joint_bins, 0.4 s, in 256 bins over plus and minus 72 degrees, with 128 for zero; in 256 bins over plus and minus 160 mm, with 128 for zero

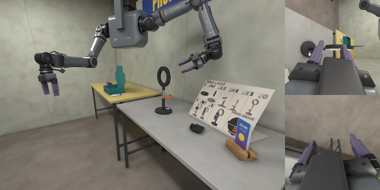R joints 33 -3 -4 66 1 -99 4, 610 -199 242, 0 0 -100, 0 -100 0, 94. L joints -5 110 -79 94 34 77 101, 159 505 368, 11 -90 -42, -48 -42 77, 49. Torso joints 690. Base. Camera 1053 664 417, -86 -44 -25, -45 89 -3

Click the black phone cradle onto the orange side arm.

128 128 128 128 128 128 128 255 128 128 128 128 128 128 128 134 128 140 184 118
